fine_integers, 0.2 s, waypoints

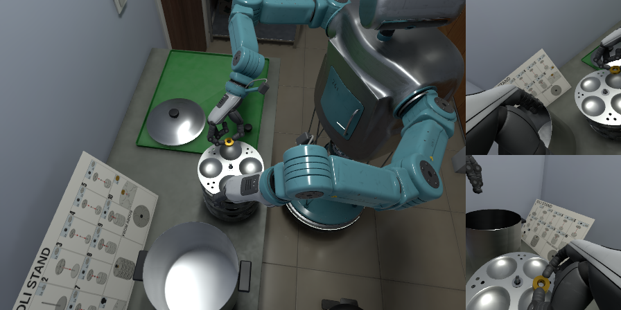R 570 77 250, -1 54 -84, 100 0 -1, 10, tips 17 29 107, 18 64 108, 7 44 63. L 604 301 368, -14 -3 -99, -88 45 11, 96, tips 15 12 123, 21 -106 124, 4 -106 125. Base. Camera 717 536 989, -17 -49 -86, -93 36 -2
56976,7700,25043,-18891,-18945,-5541,1016,1749,2875,10678,1765,6351,10778,664,4431,6281,60370,30084,36813,15739,-25626,-702,9600,1515,1195,12311,2122,-10564,12425,407,-10617,12530,0,0,0

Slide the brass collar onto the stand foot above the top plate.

58339,11781,24146,-18906,-18939,-5642,0,1749,3411,10406,1884,5627,10452,664,4434,6271,60366,30081,36797,15735,-25623,-691,9600,1515,1193,12311,2122,-10561,12426,407,-10614,12531,-4,-9,-1
